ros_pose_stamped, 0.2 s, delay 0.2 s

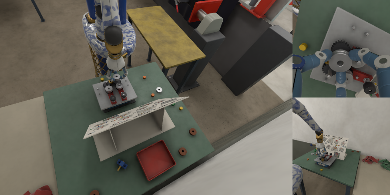R 430 -64 117, 1 -1 -100, 100 -7 1, 33, tips 0 -25 146, 20 11 146, -22 12 146. Base. Camera 914 -191 725, -42 31 -85, 42 90 12
pose: {position: {x: 0.4299, y: -0.0635, z: 0.1170}, orientation: {x: 0.732, y: 0.682, z: -0.001, w: 0.006}}
gripper: {position: 0.0333}
thumb: {thumb_x: 0.0000, thumb_y: -0.0254, thumb_z: 0.1462}
index: {index_x: 0.0203, index_y: 0.0108, index_z: 0.1459}
middle: {middle_x: -0.0224, middle_y: 0.0124, middle_z: 0.1462}
base: {forward: 0.0000, left: 0.0000, turn_left: 0.000}

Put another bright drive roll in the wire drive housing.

pose: {position: {x: 0.4299, y: -0.0635, z: 0.1110}, orientation: {x: 0.732, y: 0.682, z: -0.001, w: 0.006}}
gripper: {position: 0.0185}
thumb: {thumb_x: 0.0000, thumb_y: -0.0168, thumb_z: 0.1434}
index: {index_x: 0.0102, index_y: 0.0054, index_z: 0.1415}
middle: {middle_x: -0.0121, middle_y: 0.0051, middle_z: 0.1413}
